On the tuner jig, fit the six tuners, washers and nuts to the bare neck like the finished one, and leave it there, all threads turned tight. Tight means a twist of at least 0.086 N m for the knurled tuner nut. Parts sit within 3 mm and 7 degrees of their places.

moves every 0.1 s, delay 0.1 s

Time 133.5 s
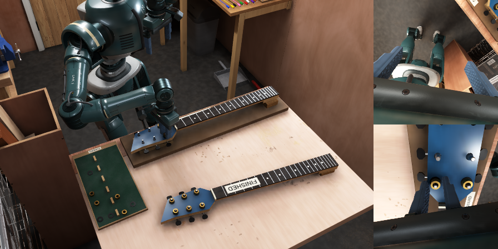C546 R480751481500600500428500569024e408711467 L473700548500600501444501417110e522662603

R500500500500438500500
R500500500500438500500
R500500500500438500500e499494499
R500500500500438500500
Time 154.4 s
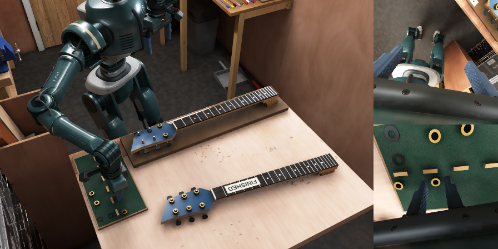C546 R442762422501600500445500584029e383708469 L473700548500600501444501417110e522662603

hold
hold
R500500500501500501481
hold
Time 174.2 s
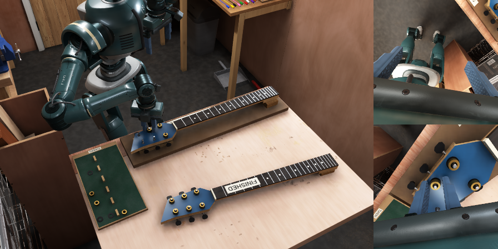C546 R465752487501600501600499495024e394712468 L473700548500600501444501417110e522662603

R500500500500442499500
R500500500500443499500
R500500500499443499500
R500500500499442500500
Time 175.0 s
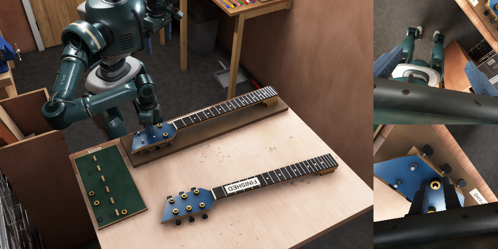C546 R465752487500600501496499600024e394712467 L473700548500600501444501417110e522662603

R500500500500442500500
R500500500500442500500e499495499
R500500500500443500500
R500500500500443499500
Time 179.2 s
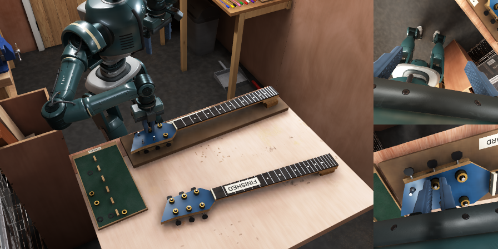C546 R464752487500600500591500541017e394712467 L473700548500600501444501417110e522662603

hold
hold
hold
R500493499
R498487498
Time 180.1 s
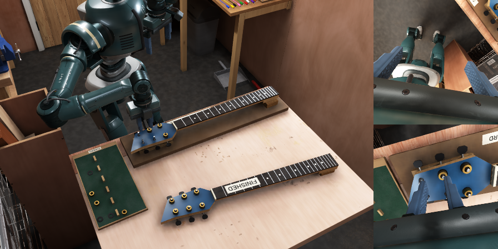C546 R460746484501600500589500545032e391709467 L473700548500600501444501417110e522662603

R469500475500473500500
R462501470500466500500
R458501467500463500500
R458501467500462500500
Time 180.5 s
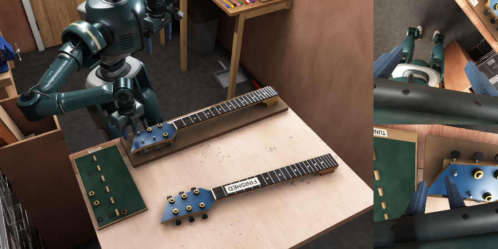C546 R447746473501600500564499577032e375705471 L473700548500600501444500417110e522662603

R458501467500461500500
R458501468500461501500
R460501469499463501500
R464502472500465500500
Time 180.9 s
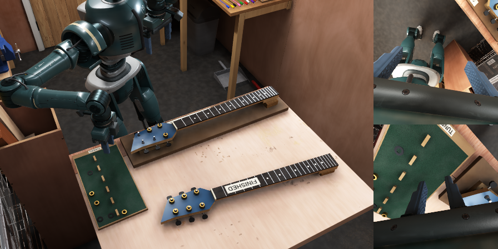C546 R429746459500600500514499599032e359697478 L473700548500600501444500417110e522662603

R468506475500469500500
R473511479500472500500
R480520484500476500500
R486526489500481500500
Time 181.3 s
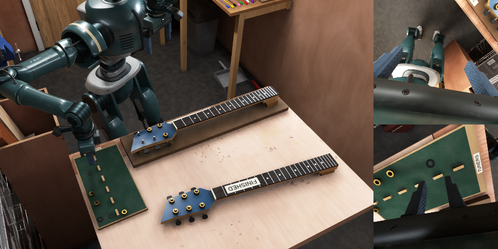C546 R417749449501600501471500596032e351692484 L473700548500600501444501417110e522662603

R492525495499489500500
R497518498
R500510500500499500500
hold
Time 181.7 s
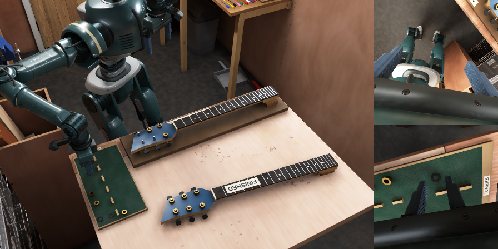C546 R414758447501600500459500591032e350691485 L473700548500600501444501417110e522662603

hold
hold
R500505501
R499511501499500501500
R499514500
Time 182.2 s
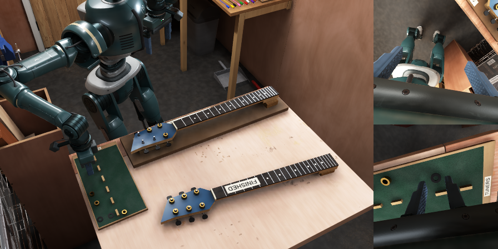C546 R414759447501600500458500591032e351691485 L473700548500600501444501417110e522662603

R500512500
R500507500
hold
hold
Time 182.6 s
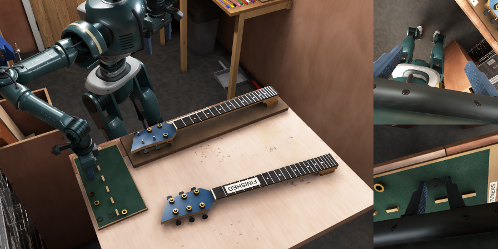C546 R414764447500600500458500591032e351692484 L473700548500600501444501417110e522662603

R500501500500500500478
hold
hold
hold
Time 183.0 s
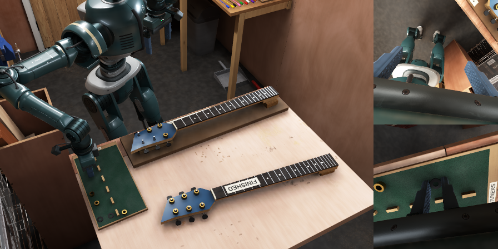C546 R414764447500600500458500591018e351692484 L473700548500600501444501417110e522662603

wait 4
R500493500
R501484500
R504471501
R509464504
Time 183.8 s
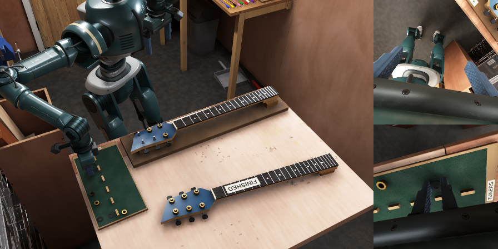C546 R414761447500600500458500591018e351691484 L473700548500600501444501417110e522662603

R519464510
R530472515501500500500
R538483519
R543492521
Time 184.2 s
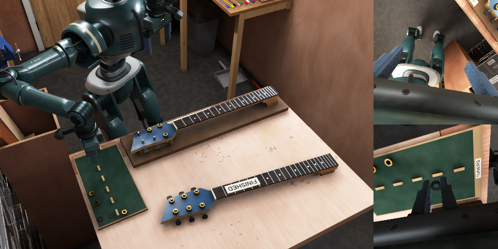C546 R421747451500600500458500591018e353693482 L473700548500600501444501417110e522662603

R546498524
R550500526500501499500e541520478
R552500527
R551500527500500499500
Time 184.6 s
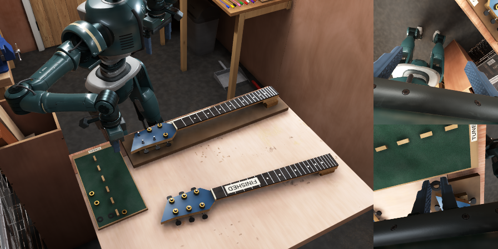C546 R440745461500600500459500591018e368702473 L473700548500600501444501417110e522662603

R548501526
R543500522
R534500518
R526501514
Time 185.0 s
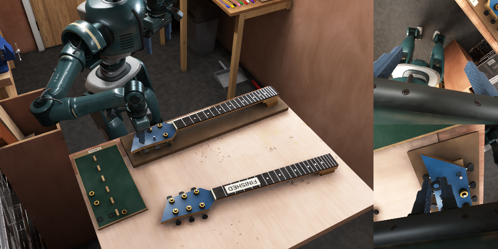C546 R460745472500600500459500591018e388709468 L473700548500600501444501417110e522662603

R518504509
R513506507
R508505504
hold
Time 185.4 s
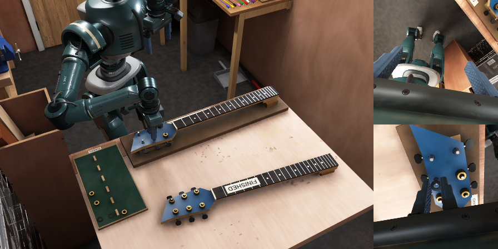C546 R469746476500600500459500591018e397712467 L473700548500600501444501417110e522662603

hold
hold
R499501500
R497502499
R496503498
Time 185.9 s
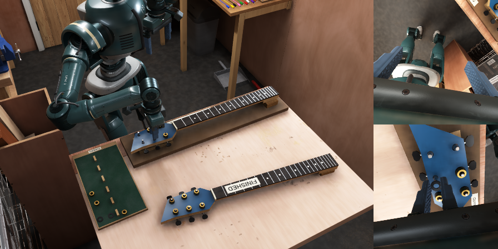C546 R470747477501600500459500591018e398712467 L473700548500600501444501417110e522662603

R496504498
R498505499
R500506500
R500506500
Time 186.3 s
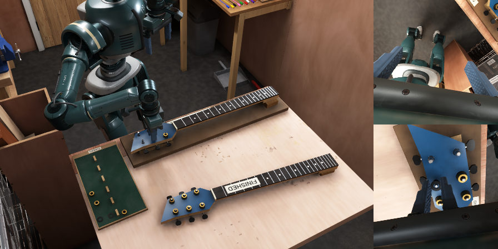C546 R468749476501600500459500591018e396712467 L473700548500600501444501417110e522662603

R500506500
R500505500
R500505501
R500506500
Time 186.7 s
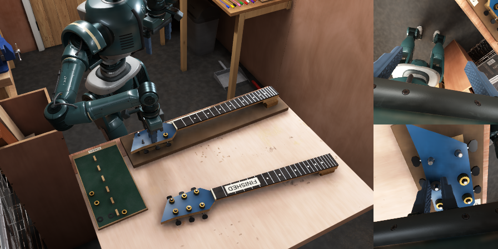C546 R468751476501600500459500591018e396713468 L473700548500600501444501417110e522662603

hold
hold
hold
R500501500500500500510
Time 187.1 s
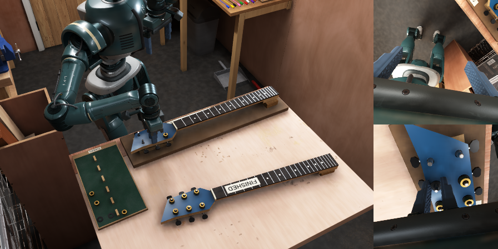C546 R468753476501600500459500591018e396713468 L473700548500600501444501417110e522662603

R500501500500500500508
hold
hold
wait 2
R500493499
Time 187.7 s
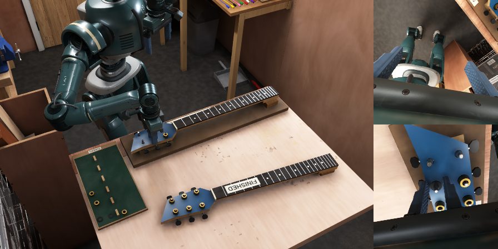C546 R468753476501600500459500591025e396713468 L473700548500600501444501417110e522662603

R499486498
R494482494500499500500
R488484488500497500503
R482490480500492500500
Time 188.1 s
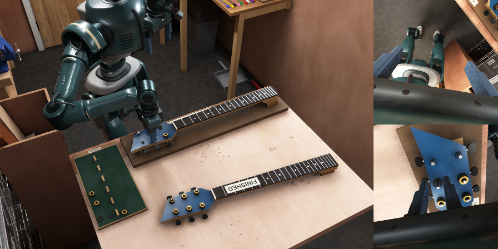C546 R467747474501600500457500591026e395712467 L473700548500600501444501417110e522662603

R477497475500486500500
R470500468500478500500
R464501463499472500500
R461501459499469500500
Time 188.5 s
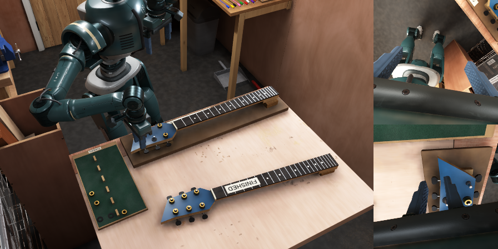C546 R456745463501600500437500577029e385708468 L473700548500600501444500417110e522662603

R460501459500468501500
R461501459500468501500
R461501459500468500500
R462501459500469500500
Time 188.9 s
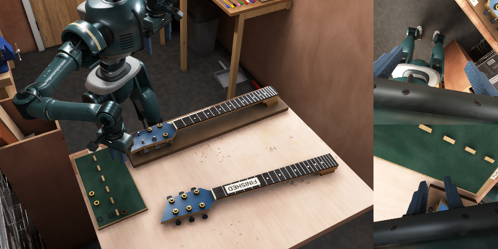C546 R440746446501600500409501542029e372704472 L473700548500600501444500417110e522662603

R463501462500470501500
R468504467499473500500
R473508472499477500500
R478518478500481501500
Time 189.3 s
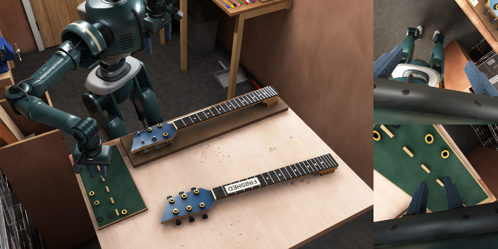C546 R425747430501600500400501503029e366701474 L473700548500600501444500417110e522662603

R485526484500484501500
R492526491500490500500
R497520497
R499511500
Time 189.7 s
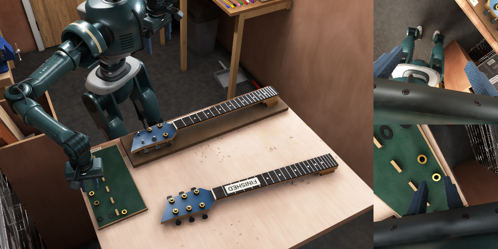C546 R420756424501600500401501484029e365701475 L473700548500600501444501417110e522662603

hold
hold
hold
R500505500500499500500
R500510500
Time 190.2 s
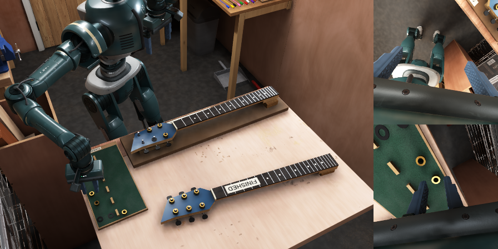C546 R420758424501600500401501484029e365701475 L473700548500600501444501417110e522662603

R500513501
R500511500499500500500
R500506500
R500502500
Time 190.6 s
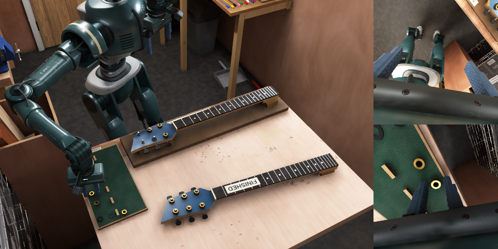C546 R420763424501600499401500483029e365702475 L473700548500600501444501417110e522662603

hold
R500500500500500500480
hold
hold
hold
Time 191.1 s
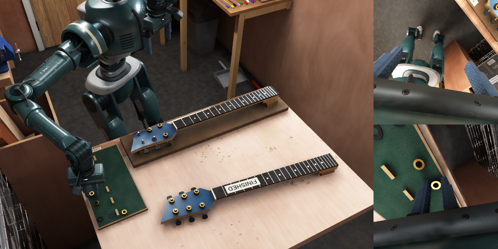C546 R420763424501600499401500483015e365702475 L473700548500600501444501417110e522662603

hold
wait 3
R500493500
R501484501
R503472503500497500500
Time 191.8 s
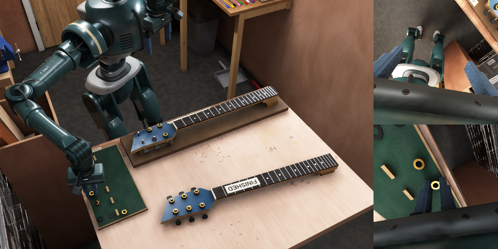C546 R420762424501600499401500483014e364702475 L473700548500600501444501417110e522662603

R507465506500493501500
R514465513501487501500
R522471521501483500500
R528482528500481500500
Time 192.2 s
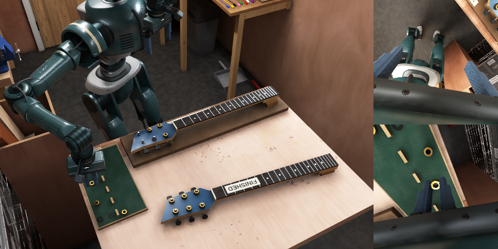C546 R423749428500600500404500473014e365701475 L473700548500600501444501417110e522662603

R531492532500480500500
R535497536501478500500
R538499539501477500500e517504492
R540500541501476500500e521506492
